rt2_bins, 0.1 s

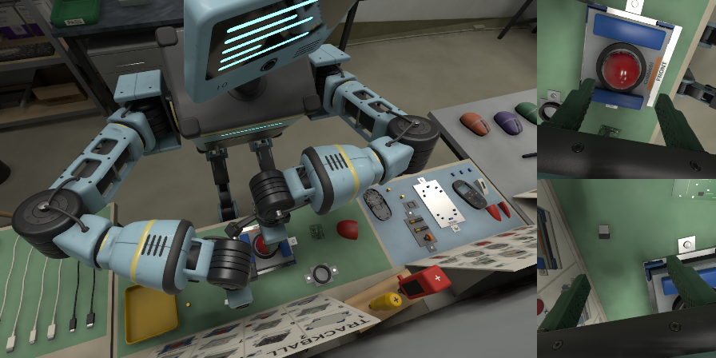R 524 -127 69, 0 0 -100, -100 1 0, 86. L 432 -29 113, -1 -1 -100, -100 1 1, 68. Base. Camera 639 -105 727, -50 17 -85, 29 96 3

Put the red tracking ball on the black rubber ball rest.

0 128 128 128 128 128 128 56 131 127 123 128 128 128 97 128 128 128
